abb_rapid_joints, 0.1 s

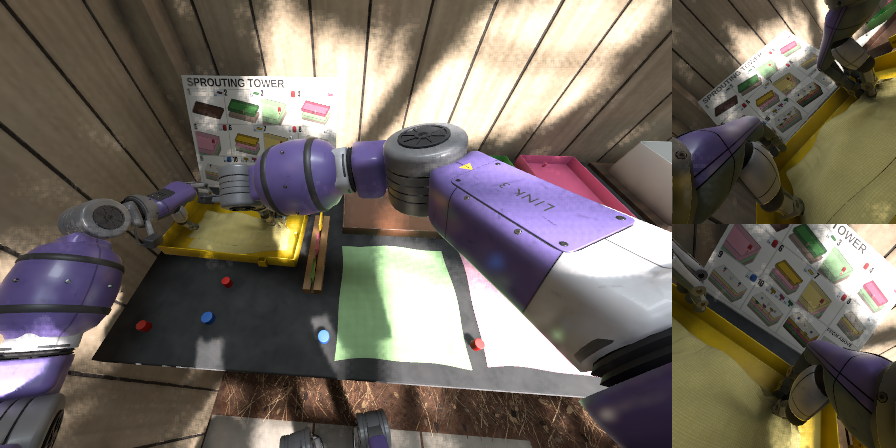R joints 107 2 -102 73 45 -79 100, 586 65 27, 0 0 -100, 95 -31 0, 2, tips 15 30 124, 21 45 124, 5 48 125, -12 47 122. L joints 53 33 -13 86 58 -50 -31, 631 246 41, 35 -10 -93, -78 53 -34, 70, tips 15 -5 124, 21 -89 126, 4 -90 125, -13 -89 122. Torso joints 407. Base. Camera 168 -16 482, 61 -13 -78, -21 -98 0
T_ROB_R: MoveAbsJ [106.6,1.8,-102.1,72.7,44.8,-78.6,100.1], vmax, fine, tool0;
T_ROB_R: g_MoveTo 1.6;
T_ROB_R: Set_thumb [14.9,29.9,124.0];
T_ROB_R: Set_index [20.5,45.4,123.9];
T_ROB_R: Set_middle [4.7,47.5,125.0];
T_ROB_R: Set_ring [-12.2,46.6,122.0];
T_ROB_L: MoveAbsJ [52.6,33.4,-12.9,86.3,57.5,-50.2,-31.5], vmax, fine, tool0;
T_ROB_L: g_MoveTo 69.7;
T_ROB_L: Set_thumb [14.8,-4.8,124.3];
T_ROB_L: Set_index [21.1,-89.4,125.8];
T_ROB_L: Set_middle [4.3,-89.5,125.3];
T_ROB_L: Set_ring [-12.9,-89.1,121.8];
Set_torso [407.3];
Set_base [0.0,0.0,0.0];

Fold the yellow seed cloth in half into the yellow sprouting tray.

T_ROB_R: MoveAbsJ [106.4,1.7,-102.1,72.2,44.6,-78.3,100.0], vmax, fine, tool0;
T_ROB_R: g_MoveTo 0.1;
T_ROB_R: Set_thumb [16.3,39.5,122.0];
T_ROB_R: Set_index [20.0,40.5,122.2];
T_ROB_R: Set_middle [4.7,45.2,123.9];
T_ROB_R: Set_ring [-12.2,46.5,122.0];
T_ROB_L: MoveAbsJ [52.3,32.8,-12.6,86.0,57.2,-48.4,-32.0], vmax, fine, tool0;
T_ROB_L: g_MoveTo 69.8;
T_ROB_L: Set_thumb [15.2,-4.4,124.3];
T_ROB_L: Set_index [21.1,-89.6,125.8];
T_ROB_L: Set_middle [4.3,-89.7,125.3];
T_ROB_L: Set_ring [-12.9,-89.3,121.8];
